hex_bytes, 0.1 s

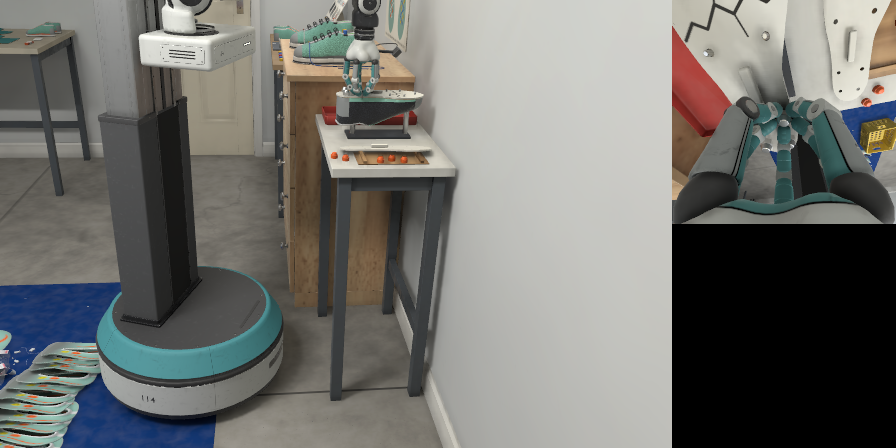R 89 411 1796, -1 100 0, -88 0 -48, 19, tips 0 -17 147, 16 -5 147, 10 14 147, -10 14 147, -17 -5 146. Camera 1379, 1 43 90, 100 -3 0

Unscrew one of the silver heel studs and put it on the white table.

800800800800800800FF38008517DA7898287B57B17987B583F7997B68848337C1
